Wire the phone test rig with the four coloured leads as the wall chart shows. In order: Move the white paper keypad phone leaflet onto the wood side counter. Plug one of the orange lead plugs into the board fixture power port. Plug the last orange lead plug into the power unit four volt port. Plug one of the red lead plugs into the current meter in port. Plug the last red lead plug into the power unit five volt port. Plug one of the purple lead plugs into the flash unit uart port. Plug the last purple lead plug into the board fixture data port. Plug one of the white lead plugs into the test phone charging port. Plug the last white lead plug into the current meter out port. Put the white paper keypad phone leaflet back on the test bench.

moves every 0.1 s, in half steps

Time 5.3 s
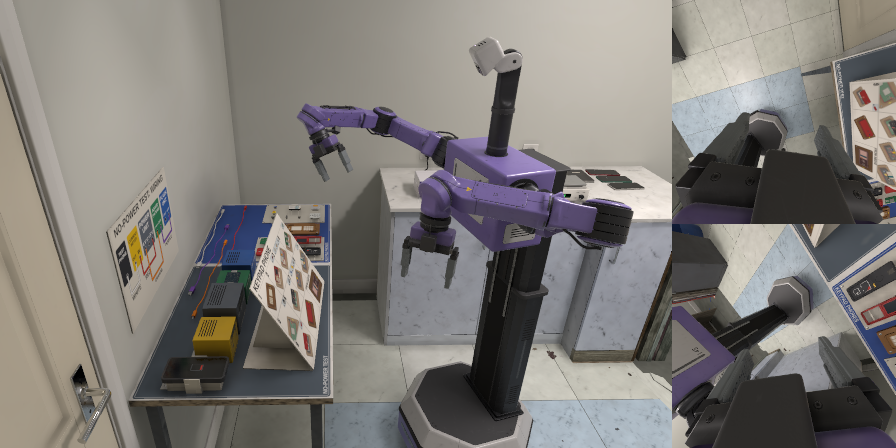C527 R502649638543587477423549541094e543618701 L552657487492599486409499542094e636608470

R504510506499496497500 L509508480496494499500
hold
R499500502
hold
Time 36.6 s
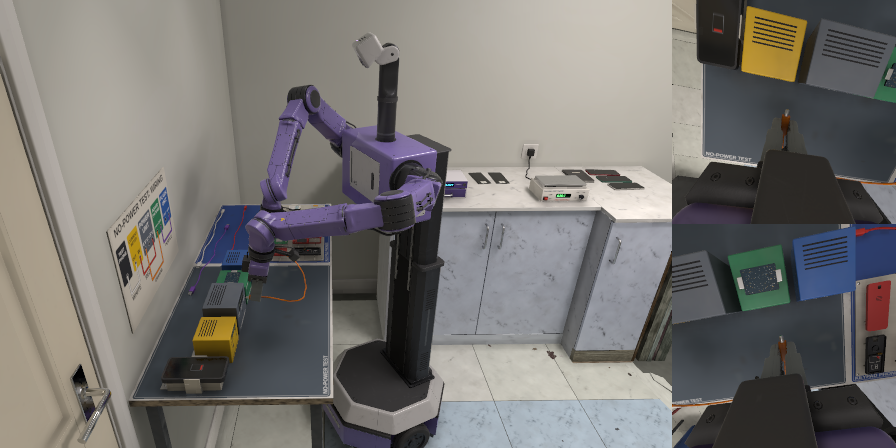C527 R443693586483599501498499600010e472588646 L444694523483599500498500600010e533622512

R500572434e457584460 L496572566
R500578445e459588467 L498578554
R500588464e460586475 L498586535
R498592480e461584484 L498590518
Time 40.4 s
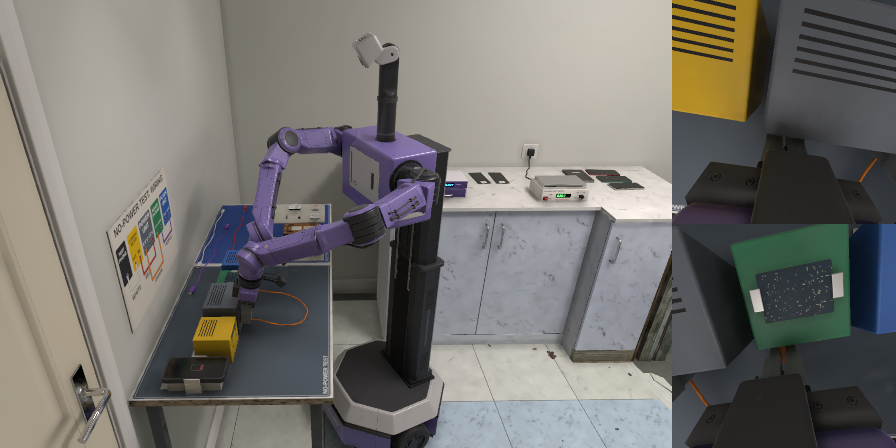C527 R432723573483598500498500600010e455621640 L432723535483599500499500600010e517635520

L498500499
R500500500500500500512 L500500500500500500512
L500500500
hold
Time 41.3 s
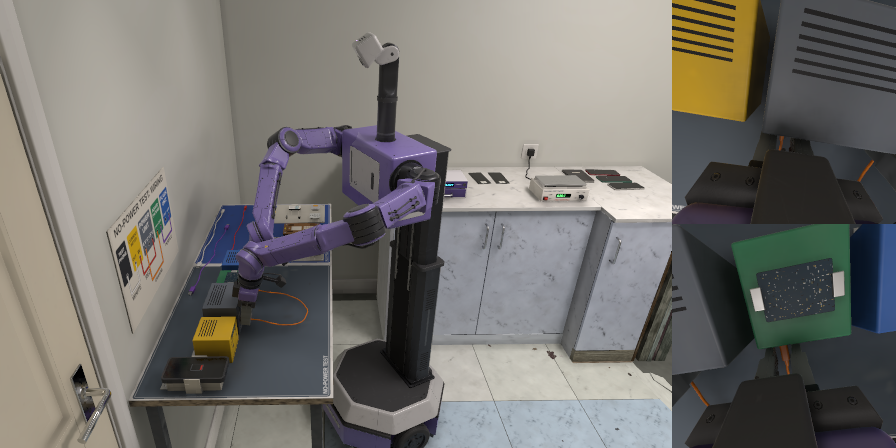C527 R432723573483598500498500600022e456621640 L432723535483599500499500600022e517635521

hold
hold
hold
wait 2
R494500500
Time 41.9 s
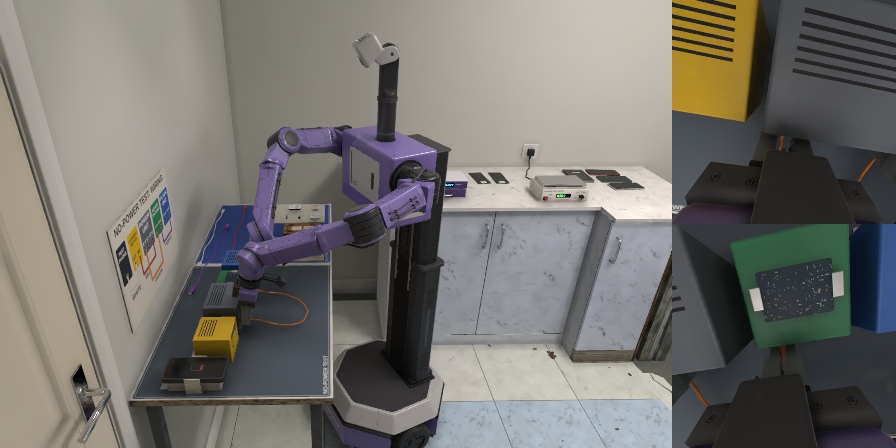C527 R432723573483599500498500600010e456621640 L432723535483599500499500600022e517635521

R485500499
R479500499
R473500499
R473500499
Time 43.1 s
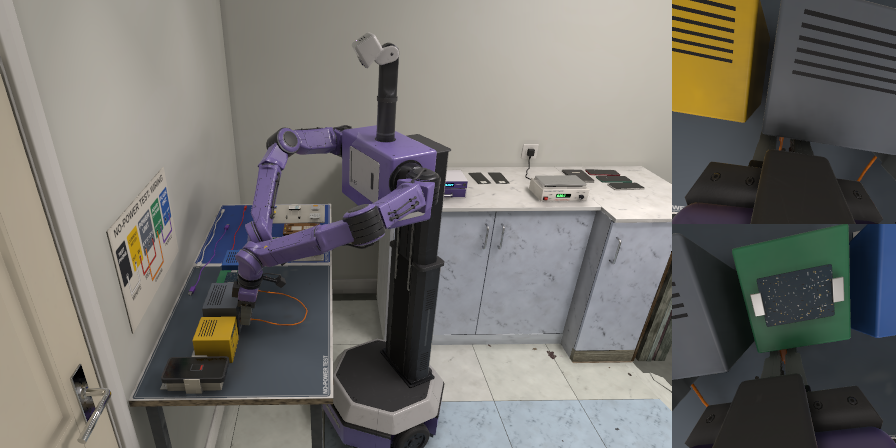C527 R431723573483599500498500600010e455621641 L432723535483599500499500600022e517635521

hold
hold
R500500500500500500512
hold
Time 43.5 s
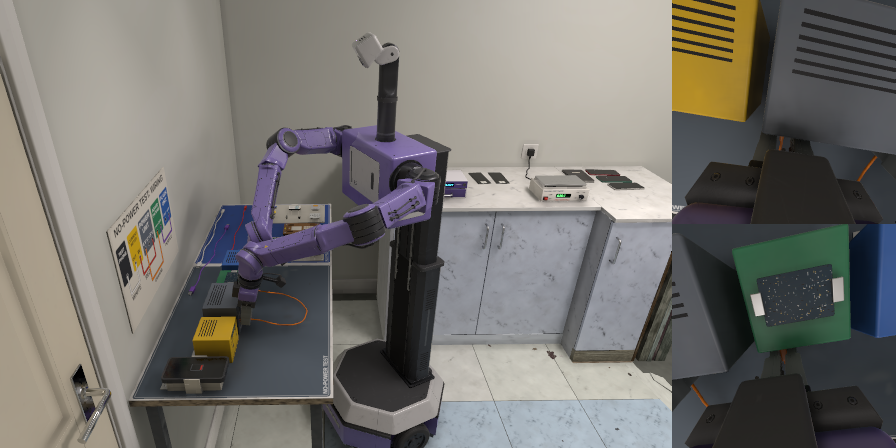C527 R431723573483599500498500600022e455621641 L432723535483599500499500600022e517635521

hold
hold
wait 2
R502472501 L500474500
R502444501 L502444501
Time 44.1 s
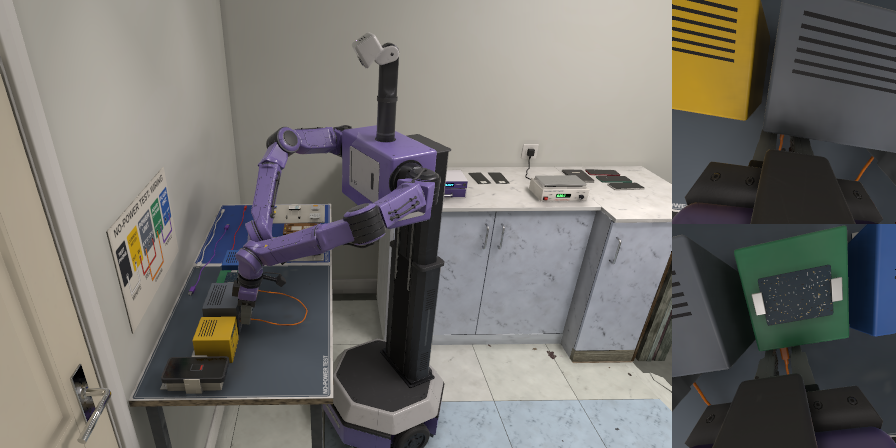C527 R431721573483598500498500600022e455621641 L432721535483599500498500600022e517635520

R503410503500502500500 L506410500500496500500e519454488
R502394507500504500500 L509394503500490500500e524450487
R493400519500510500500 L513400505500476500500
R481422529500514500500 L517422506500460500500
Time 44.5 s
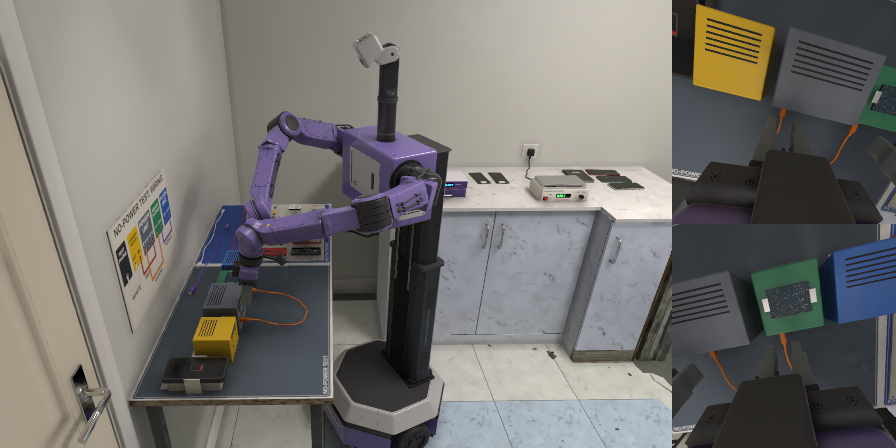C527 R431704574482598500501501600022e456609645 L434704536482598498489500599022e521626518

R469456540501518498500e490468535 L519456507500446500500
R461482544501520498500e485486531 L521482507501436498500
R458498547501522498500e484494528 L520496509501432498500
R460502548502524501500e487494525 L520500509501432498500
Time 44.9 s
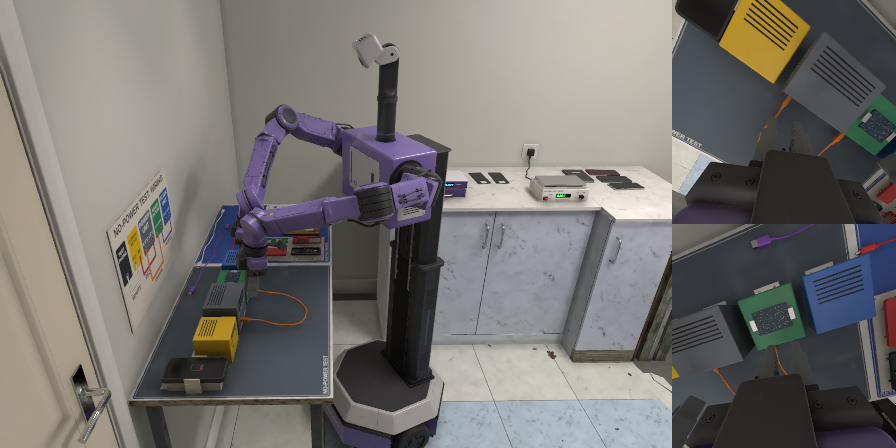C527 R424700582483599502514501599022e454605651 L437700537485599492452500588022e522619519

R463502546502524501500 L523502508500432500500
R462502548500522500500 L525502509500432500500
R460502548500522500500 L525502509500432500500e491476514
R458502547500522500500 L522502510500432500500e491480514
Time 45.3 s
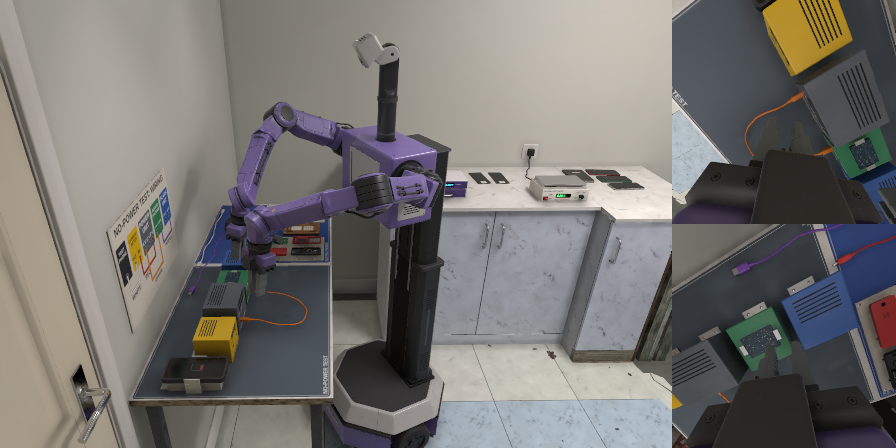C527 R418700590484599504526500597022e452603656 L441700538489598487424500565022e521614521

R458502547500522500500 L522504510500432500500e490480516
R461502546500522500500 L522502510498432499500e489478519
R462502548500522500500 L524502510500432500500
R462502548502524501500 L526500511500432500500
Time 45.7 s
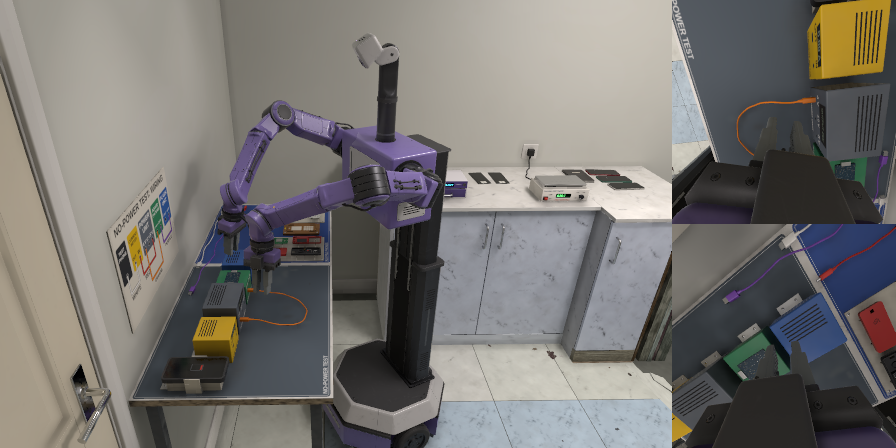C527 R410701599484599507541500591022e450603660 L446701540496598483403500523022e519610524

R460504548502524501500 L526502511501432498500
R461502546500522500500 L524502510501432498500e489480519
R461504546500522500500 L522502510500432500500e490484518
R461502546500522500500 L522502510500432500500e493484514
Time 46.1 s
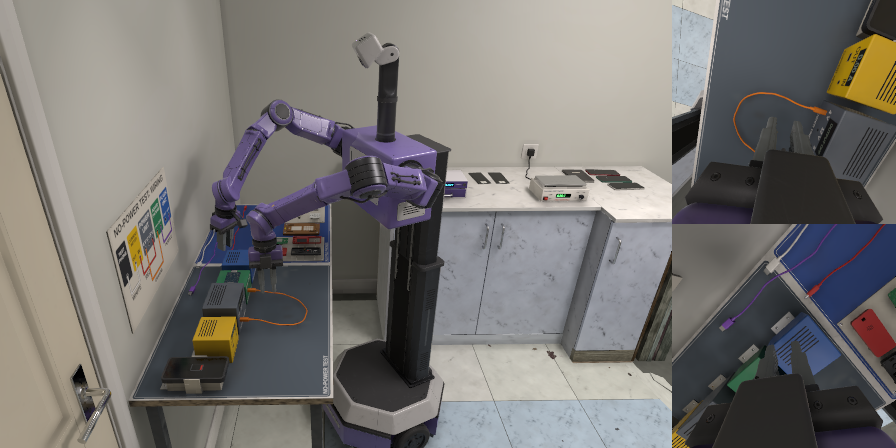C527 R403701607486599509553500585022e448603663 L450701542503598483402500481022e518606528

R460502548500522500500 L523502512500432500500e489474526
R463502546500522500500 L525502513500432500500e485460543
R463502544500522500500 L523502512500436500500e483452555
R467502541500520500500 L519500511500442500500e481454559
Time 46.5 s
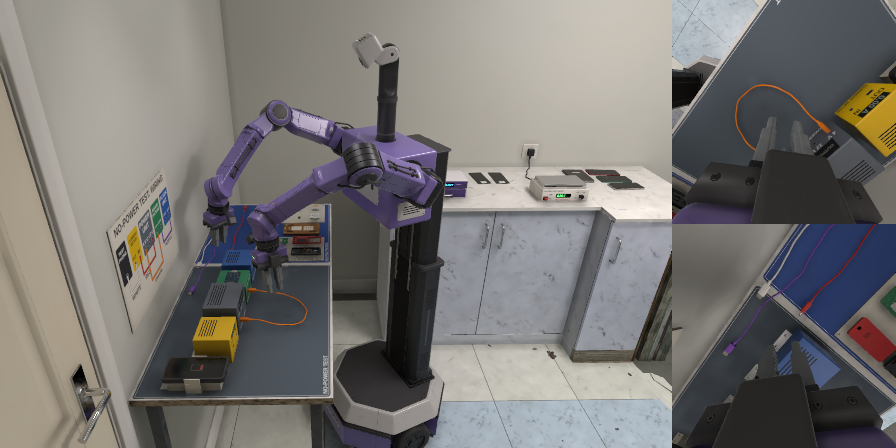C527 R396702615487599511564500576022e446604667 L454702544510598486418500443022e515600534

R474500533500516500500 L514500509500454500500e484464552
R481502525502512501500 L511500506500466500500e487474542
Le493486527
L504500499500492500500
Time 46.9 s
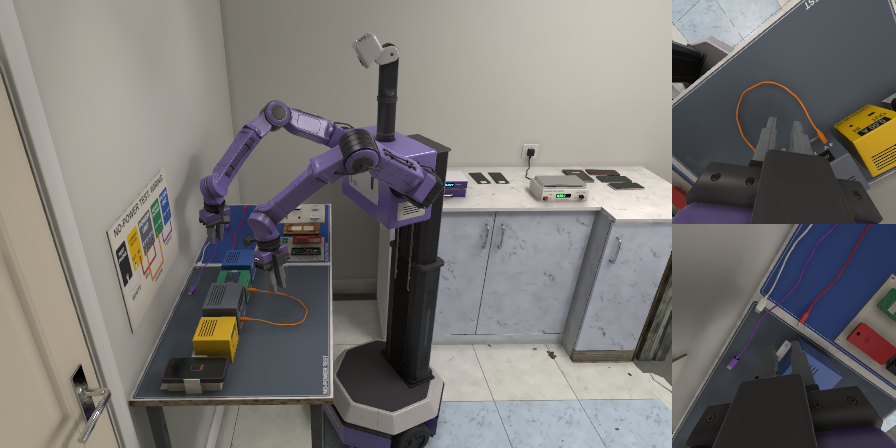C527 R393702619488599512569500572022e445605668 L456702545512598488430500428022e513595542

hold
R500498500
hold
hold
B501500494
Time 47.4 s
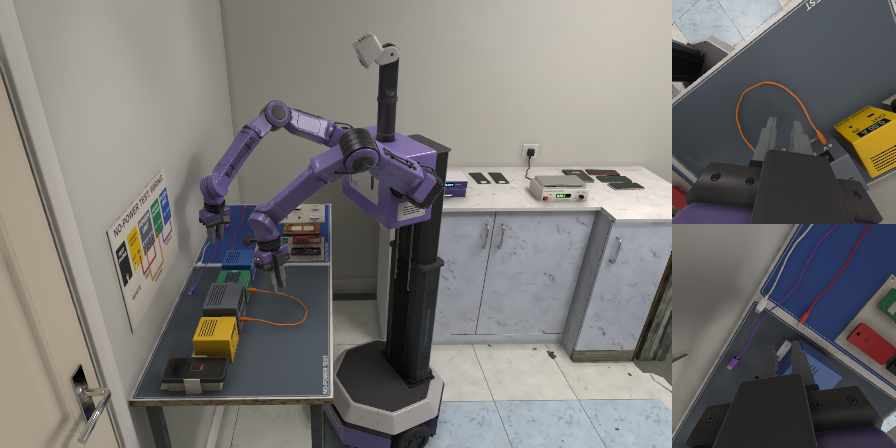C527 R393702619488598512569500572022e445605668 L456702545512598488431500428022e513594543

B503500484
B505500472
R497502503 L497500503 B507500461
B509500450
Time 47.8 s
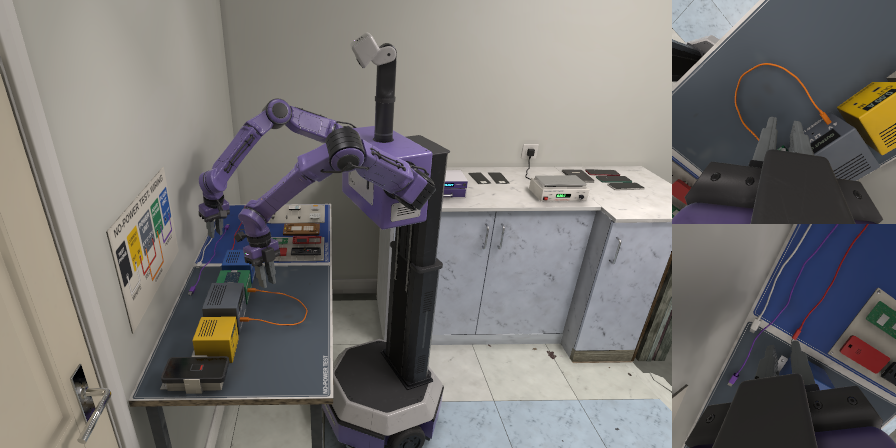C527 R390702633489598514576500565022e446605675 L445702553511599487424500434022e504594545

B510499441
R499500504 L499500504 B512499434
B513499429
B514499424
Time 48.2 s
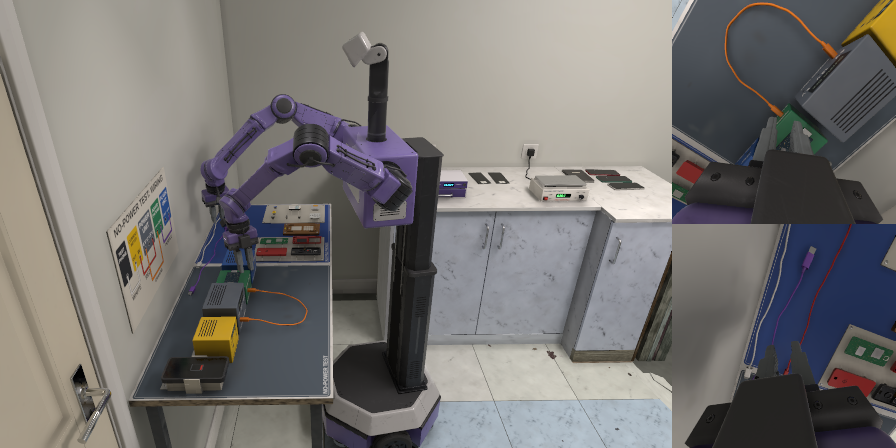C527 R386702664492598515587500549022e450605693 L425702574508599485413500451022e483594554

R501500503 B514499420
B514499419
L499498502500502500500 B514499419
B514499422
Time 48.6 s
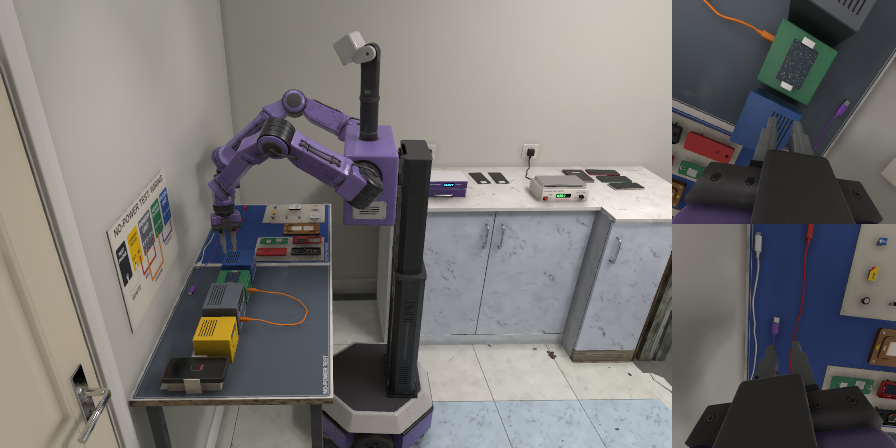C527 R391702700496598517596500527022e460604713 L407702604505598483404500473022e459594571

B514499426
B513499432
L501500498 B511499439
B509499447
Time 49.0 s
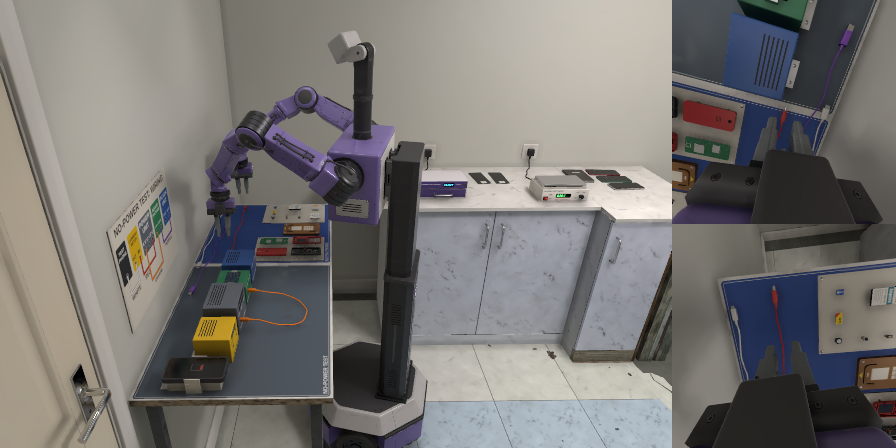C527 R401702728499599517600500508022e471604729 L398702631501598483400500493022e441594589

R501498496 L503500497 B508499458
B506500469
L499500496500498500500 B504500480
L499500496
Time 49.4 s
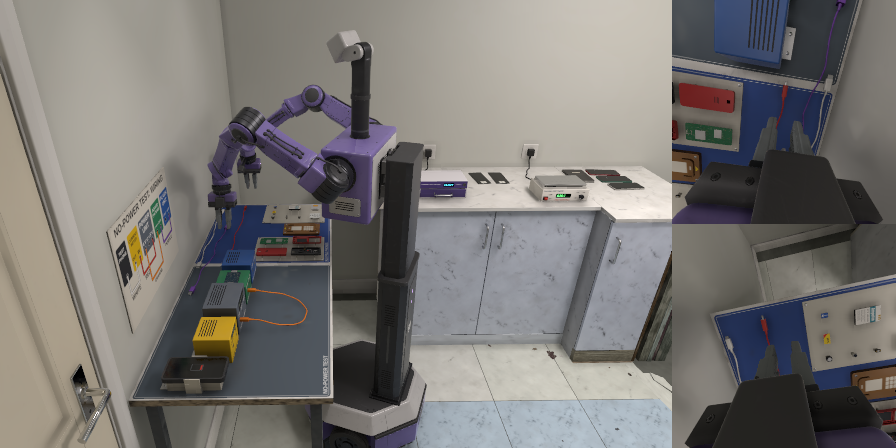C527 R407702739500599517600500500022e478605735 L396702643500598482400500501022e434594599

R498498495
L501498496
hold
hold
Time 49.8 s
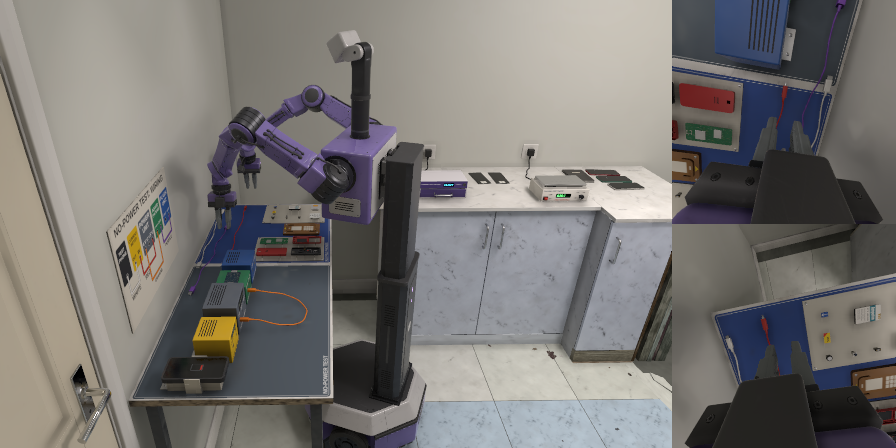C527 R406702739500598517600500500022e478605735 L396702642500598483400500500022e434594600

hold
R480510504 L501510492500498500500
R462520506 L503520484500494500500e502500507
R446540509 L502540475500492500500e503502522
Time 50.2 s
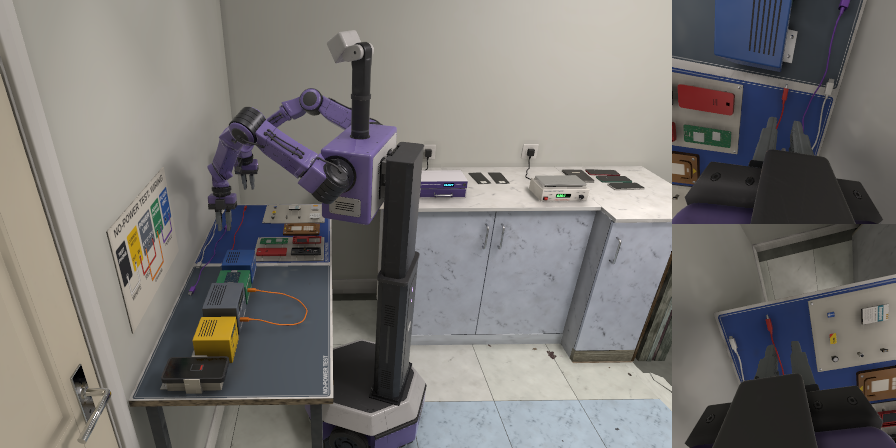C527 R402704740501598517600499500022e476608734 L397704641500598483400500498022e434594600

R445558513 L501558473500492500500e504508537
R459578515 L503576473e498522548
R476586519499498502500 L502584477e496532554
R490582516 L502578482e494536549
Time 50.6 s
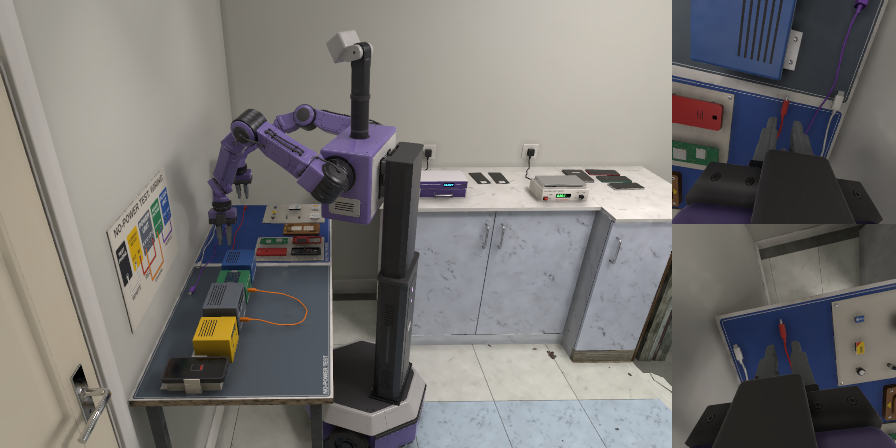C527 R395717742501599517600499500022e470623731 L397717636501598482400501495022e434597607

R497570514 L500568487e496534543
R501556509 L501554490e498528535
R501544509 L501544492e497526527
R500538506 L500538494
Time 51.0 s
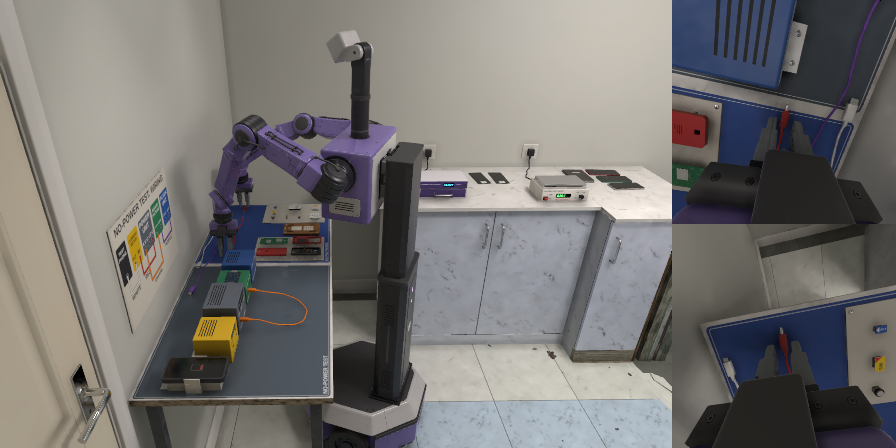C527 R395727744500599517600500500022e469631731 L397727634501598482400500495022e433603614

R500534506 L500534494
R501524504 L501524496
hold
hold
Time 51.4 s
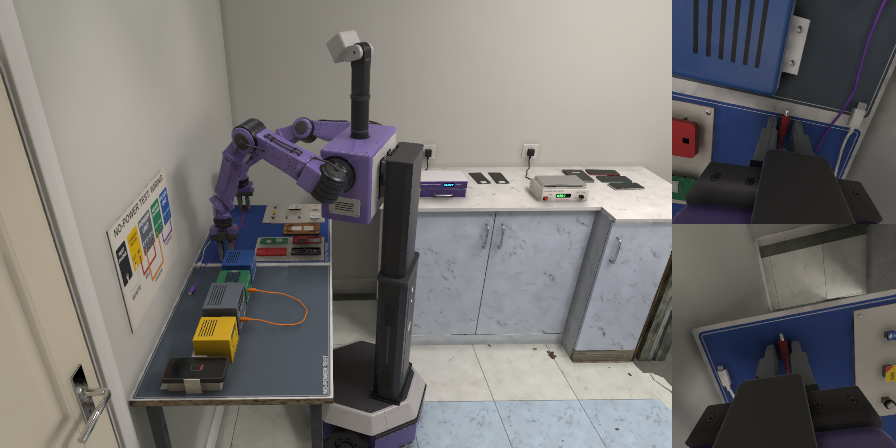C527 R395731745500599517600500501022e468636730 L397731634501598482400500495022e432606615

R500500500
hold
hold
R500500500500500500478 L500500500500500500478
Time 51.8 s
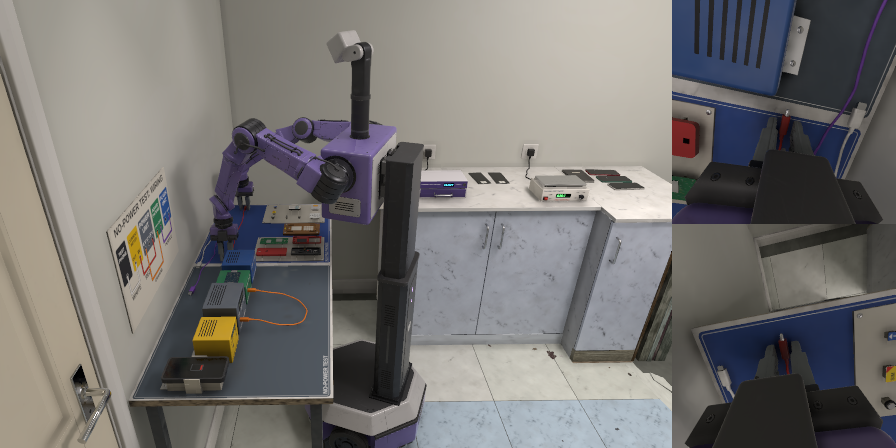C527 R395731745500599517600500501022e468636730 L397731634501598483400500495021e432606615

hold
hold
hold
hold
hold
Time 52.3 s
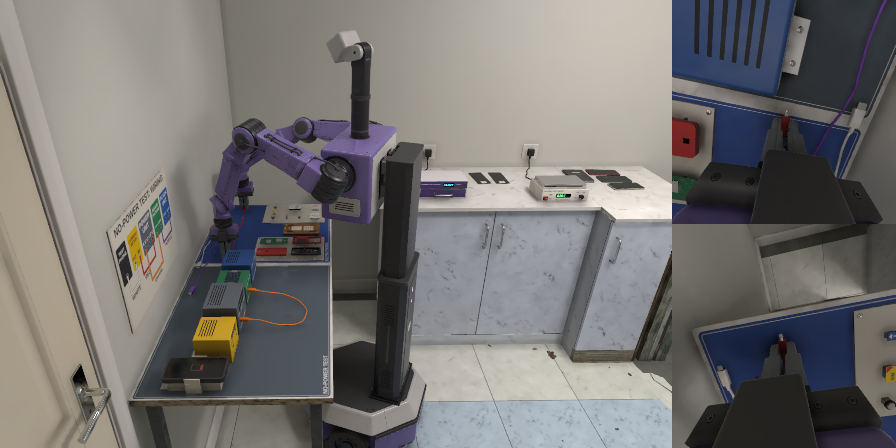C527 R395731745500599517600500501010e468636730 L397731634501598483400500495010e432606615

R503472497 L499474502
R505444493 L500444506500502500500
R510408489500498500500 L498408512500512500500
R514386484500496500500 L499386515500522500500e532428469
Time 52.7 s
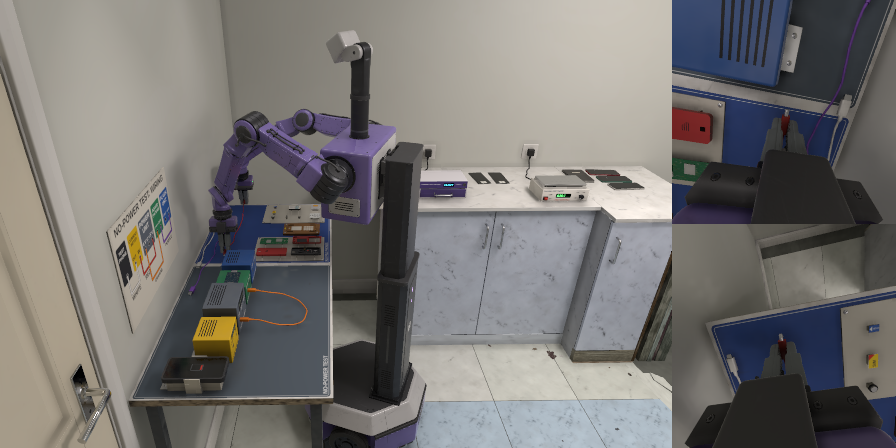C527 R396721744499599517600501501010e469627731 L396720635500598483400500500010e435600614

R515372482500492500500e528400516 L499374516500532500500e535424459
R517370481501490498500e533406514 L499370516498538499500e537428454
R519372477499490497500e537412511 L496372518499546497500
R524378473499488497500e541414504 L494378517499552497500
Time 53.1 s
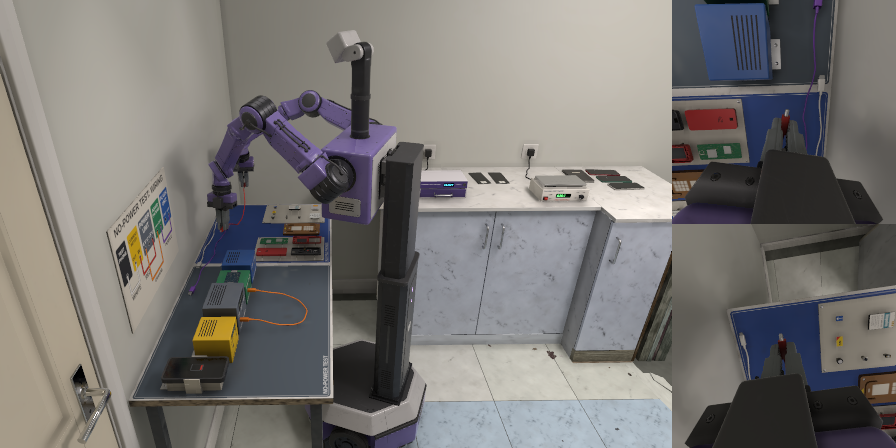C527 R399701741498598517600501506010e475610734 L396700638496598483402500520010e442587606

R535398461499486497500e544422502 L492400510501558498500
R545426450501484498500e544430501 L492428504500564500500
R554458443501484498500 L491460497500568500500
R560482438501484498500 L489482494500570500500
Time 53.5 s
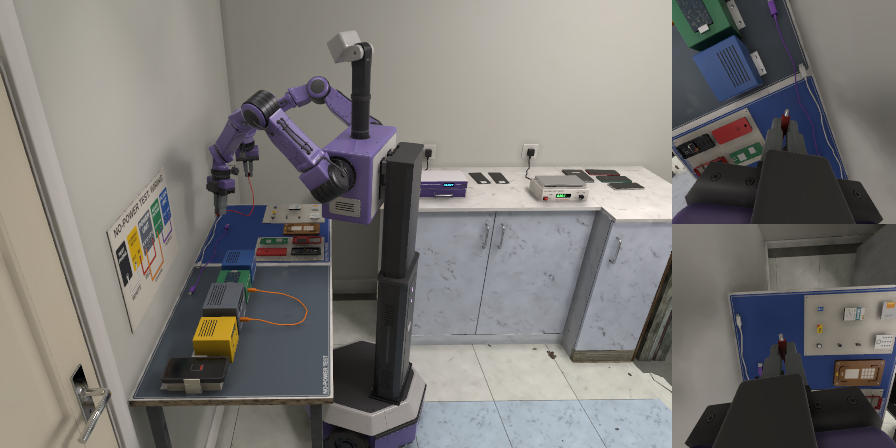C527 R407685731497598517599501516010e483596734 L395685639490599486420500560010e445582597

R562496437499484497500 L489496494500568500500
R563500435498484499500e531460496 L489498494500568500500
R563500435498484499500e529464495 L490498492500568500500
R563498435500484500500e528468493 L492498493500568500500
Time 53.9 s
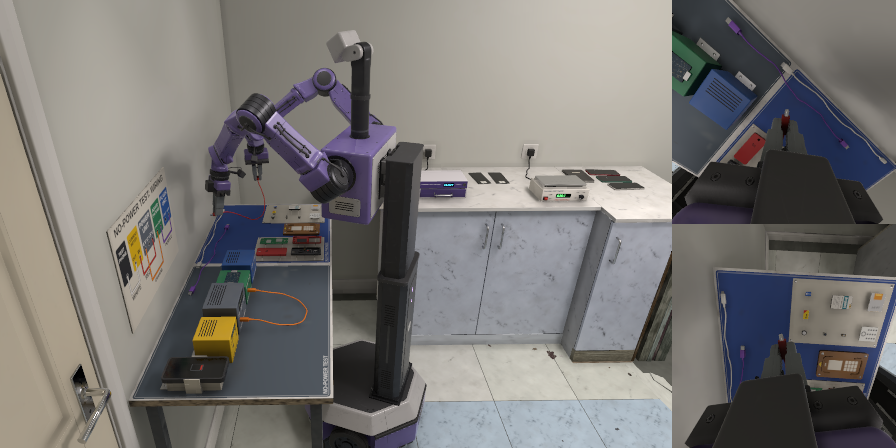C527 R418685720495598517597501526010e489588733 L393685638485599492452500588010e443582589

R563498435501484498500 L492498493500568500500
R563498435501484498500 L492500493500568500500e484522443
R563498435499484497500 L492500493500568500500e484524442
R563498435498484499500 L492500493500568500500e484528442
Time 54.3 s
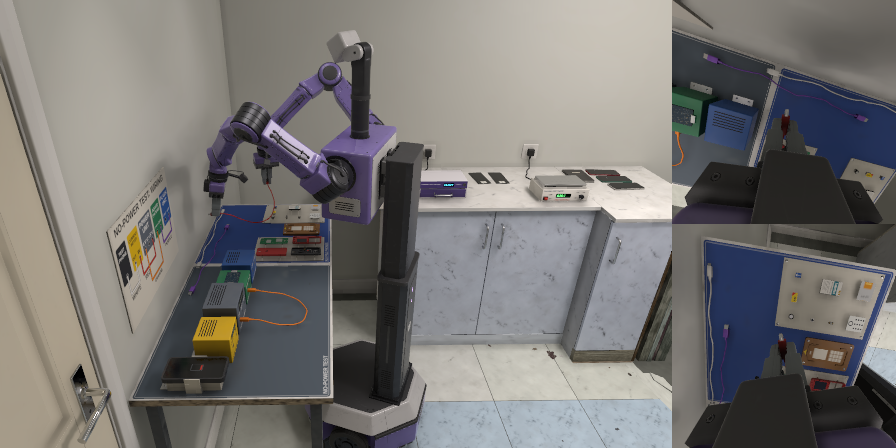C527 R429685709494598516593500536010e493583730 L391685636483599498492500600010e440586579

R563498435498484499500 L492498493500568500500e487528445
R563498435500484500500 L494498494500568500500e487532445
R562500437501484498500 L494498492500568500500
R560500436501484498500 L494498492500568500500
